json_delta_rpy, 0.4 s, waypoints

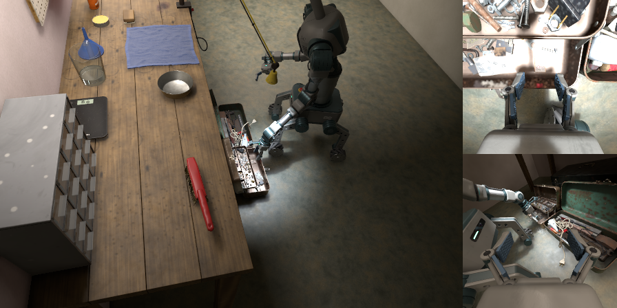R 355 -168 358, 20 96 -22, 91 -26 -32, 96. L 359 287 96, 25 6 -97, 25 -97 0, 56. Base. Camera 541 1596 1837, 0 -60 -80, -100 -7 6

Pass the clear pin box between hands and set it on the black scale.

{"right": {"position": {"x": -0.1, "y": 0.2, "z": -0.1}}, "left": {"position": {"x": 20.9, "y": 3.9, "z": -77.3}, "rotation": {"roll": -0.2, "pitch": 1.4, "yaw": 2.0}}}
